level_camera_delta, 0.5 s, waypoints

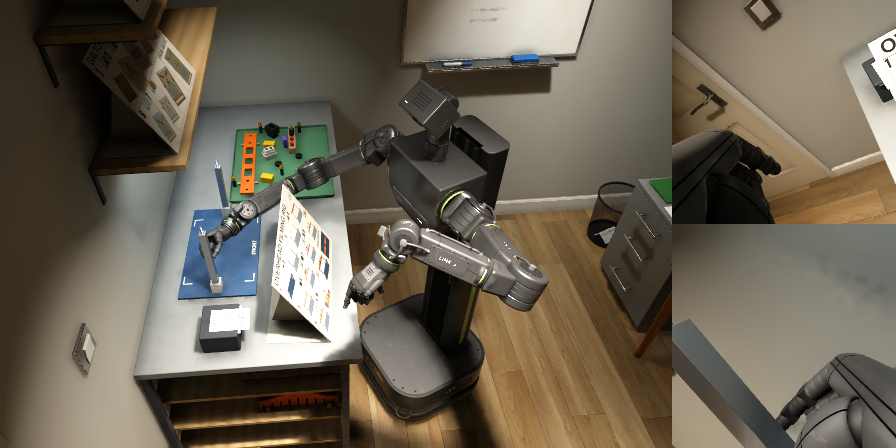R -408 1227 1149, 4 13 -99, -100 -4 -5, 8, tips 13 24 104, 13 51 105, 5 38 53, -9 36 47, -18 35 43. L 49 1062 846, 0 100 0, 89 0 46, 60, tips 13 11 103, 13 -88 104, 5 -37 62, -9 -34 55, -18 -33 51. Base. Camera 1386, -1 69 72, 100 2 0

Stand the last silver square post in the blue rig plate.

R502515500499500500492t501515495i503484494m500500500r500500500l501499501 L500500500500500500499t500500500i500499500m500500500r500500500l500500500 B500500500
